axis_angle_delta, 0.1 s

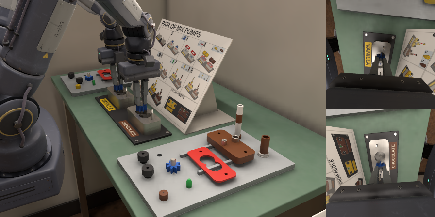R 419 -87 68, 0 0 -100, -100 0 0, 11. L 418 114 67, 0 0 -100, 100 1 0, 11. Base. Camera 83 -877 439, 42 80 -42, 88 -47 -1

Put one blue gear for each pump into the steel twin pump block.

right position: 0.0 0.0 -0.1; rotation: 0.92 -0.36 0.16 0.1; gripper: 0.0
left position: 0.0 -0.1 -0.1; gripper: 0.0
base: 0.0 0.0 0.0
